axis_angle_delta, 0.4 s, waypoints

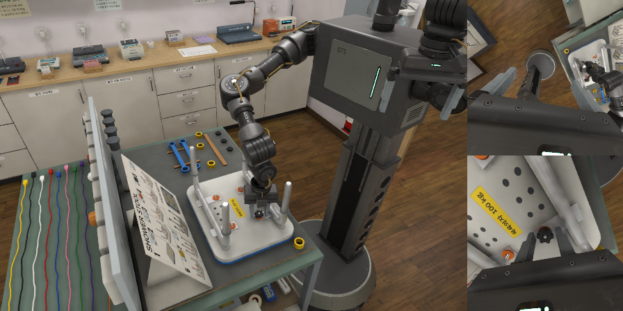R 472 -7 61, 0 0 -100, -87 49 0, 40. L 302 281 557, 0 0 -100, 64 -76 0, 110. Base. Camera 937 553 876, -43 -67 -61, -84 54 -1

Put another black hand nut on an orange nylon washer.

right position: 0.0 0.0 0.6; rotation: 0.01 0.00 -1.00 0.4; gripper: 4.1
left position: 0.0 0.0 0.0
base: 0.0 0.0 0.0
